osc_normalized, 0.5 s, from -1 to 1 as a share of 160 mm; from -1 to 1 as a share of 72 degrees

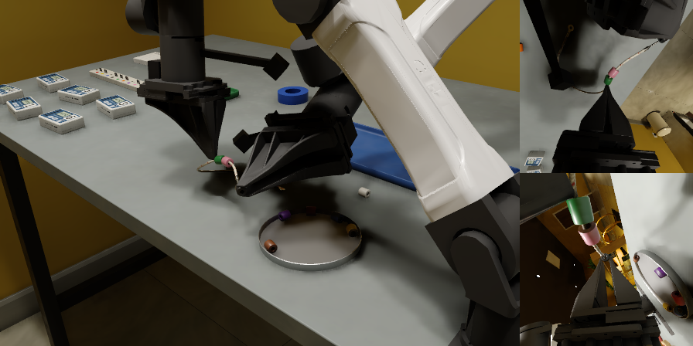R 358 302 67, -20 94 -26, -17 -30 -94, 11. L 455 266 71, -6 15 -99, -16 97 16, 0. Camera -32 698 358, 61 -65 -45, -75 -66 -5

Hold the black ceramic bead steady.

[0.000, 0.000, 0.000, 0.000, 0.000, 0.000, 0.77, 0.000, 0.000, 0.000, 0.000, 0.000, 0.000, 1.00]
